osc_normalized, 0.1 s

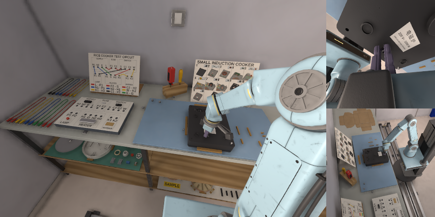R 431 47 87, 0 1 -100, 87 -50 0, 8. Base. Camera 22 198 599, 74 12 -67, 16 -99 0

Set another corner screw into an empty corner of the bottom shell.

[0.000, 0.000, -0.016, -0.007, -0.001, -0.001, 0.48, 0.000, 0.000, 0.000]
